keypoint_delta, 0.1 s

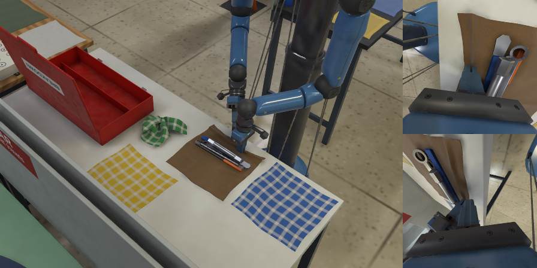R 178 1261 1257, -2 67 -74, 51 64 57, 0. L 195 1291 1159, 0 100 1, -67 0 -74, 3. Base. Camera 1305, 2 72 69, 100 -3 0

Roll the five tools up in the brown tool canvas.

R500500499 L494496494506502504512499511 B500500500
